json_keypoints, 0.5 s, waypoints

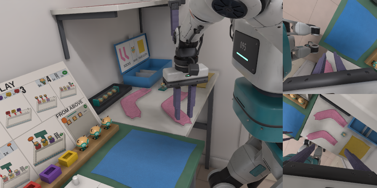R 342 -280 308, 0 0 -100, 0 -100 0, 128. L 334 45 98, 3 -8 -100, 96 28 0, 32. Base. Camera 395 687 459, 11 -91 -40, -99 -8 -8
{"right": {"points": [342.2, -279.7, 427.9, 341.6, -205.7, 307.9, 341.6, -353.7, 307.9]}, "left": {"points": [331.0, 54.9, 217.2, 359.2, 52.3, 97.6, 308.9, 37.6, 97.6]}, "base": [0.0, 0.0, 0.000]}

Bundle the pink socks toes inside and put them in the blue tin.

{"right": {"points": [339.9, -280.3, 428.3, 339.9, -206.3, 308.3, 339.9, -354.3, 308.3]}, "left": {"points": [329.0, 53.9, 218.0, 357.7, 51.3, 98.6, 307.4, 36.5, 98.4]}, "base": [-1.8, -0.1, -0.175]}
